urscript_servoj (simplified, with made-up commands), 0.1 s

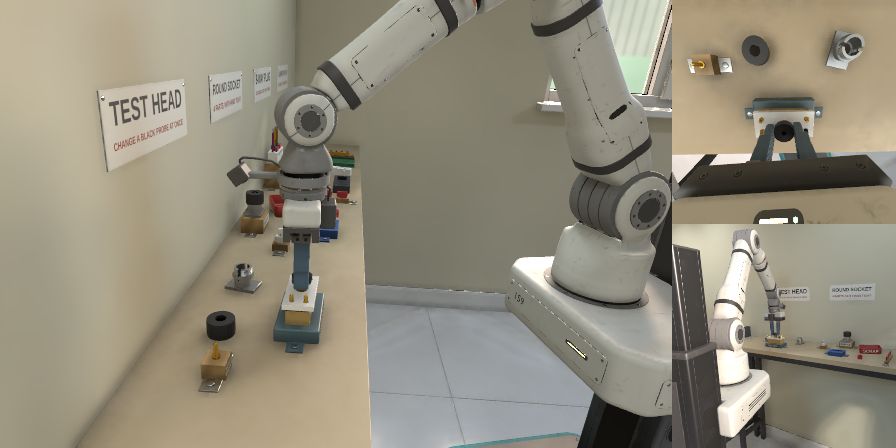R joints -3 28 102 0 50 -167, 588 31 79, -1 0 -100, -16 -99 0, 27. Torso joints 409. Base. Camera 668 615 378, -20 -92 -35, -98 19 5
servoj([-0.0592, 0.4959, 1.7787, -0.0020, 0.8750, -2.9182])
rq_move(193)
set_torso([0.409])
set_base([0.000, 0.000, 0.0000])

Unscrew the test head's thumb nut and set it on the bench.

rq_move(159)
